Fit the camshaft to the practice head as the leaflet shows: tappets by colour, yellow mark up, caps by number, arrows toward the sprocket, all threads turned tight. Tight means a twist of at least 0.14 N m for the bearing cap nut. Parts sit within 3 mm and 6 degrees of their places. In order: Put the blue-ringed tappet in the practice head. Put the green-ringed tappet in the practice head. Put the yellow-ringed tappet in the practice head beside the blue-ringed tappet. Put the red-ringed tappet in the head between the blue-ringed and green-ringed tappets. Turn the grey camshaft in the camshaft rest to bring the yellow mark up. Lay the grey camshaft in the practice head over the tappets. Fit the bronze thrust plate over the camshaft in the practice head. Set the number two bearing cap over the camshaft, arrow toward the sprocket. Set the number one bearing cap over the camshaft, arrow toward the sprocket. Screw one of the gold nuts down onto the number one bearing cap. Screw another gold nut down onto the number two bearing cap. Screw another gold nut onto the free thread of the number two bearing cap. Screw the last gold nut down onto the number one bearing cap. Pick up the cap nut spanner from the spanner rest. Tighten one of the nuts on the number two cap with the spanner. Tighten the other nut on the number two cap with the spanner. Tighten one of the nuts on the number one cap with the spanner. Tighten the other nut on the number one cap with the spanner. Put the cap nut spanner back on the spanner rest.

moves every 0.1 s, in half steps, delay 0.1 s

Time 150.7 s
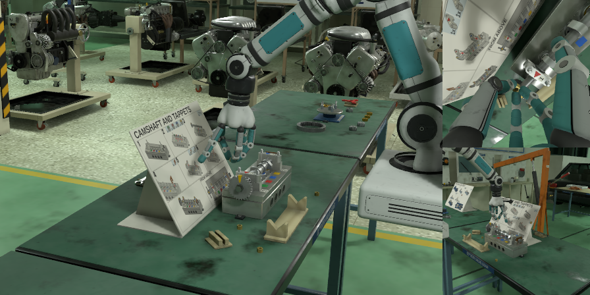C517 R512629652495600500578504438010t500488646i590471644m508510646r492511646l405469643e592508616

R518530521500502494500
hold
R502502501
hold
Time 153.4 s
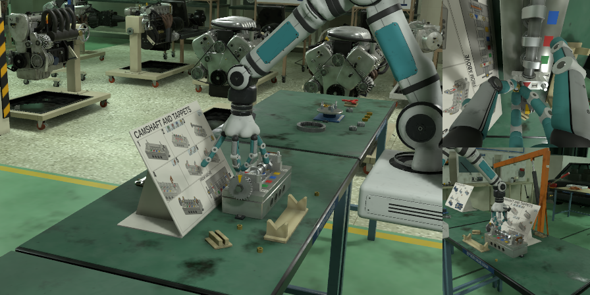C517 R516637656500600500519500402010t500488646i590471645m508510647r492511646l405469643e587511621

R500500500499608502500
R500500500499606502500
R502498501500606500500
R500500500500606500500
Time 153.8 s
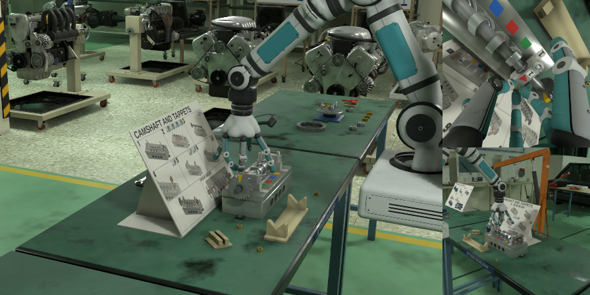C517 R516637656500600500444500417009t500488646i590471645m508510646r492511646l405469643e587511621

R500500500500606500500
R502498501499606502500
R502498501499606502500
R502500501500606500500
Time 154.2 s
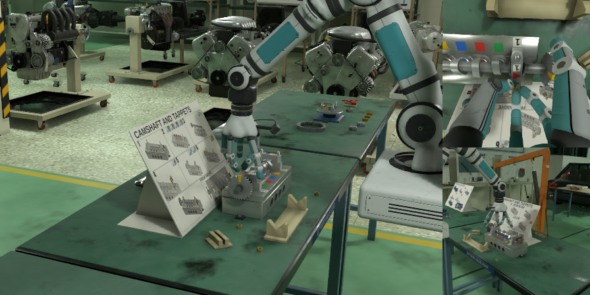C517 R516637656500600500402500481009t500488646i590471645m508510646r492511646l405469643e587511621

R500500500500604500500
R502498501499604502500
R502498501499604502500
R502498501500606500500
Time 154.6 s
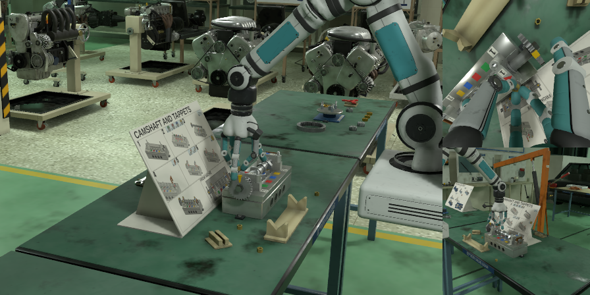C517 R516637656500600500416500555009t500488646i590471645m507510646r492510646l405469643e587511621

R502498501500606500500
R502498501499604502500m494495496
R502498501499604502500
R502498501499604502500
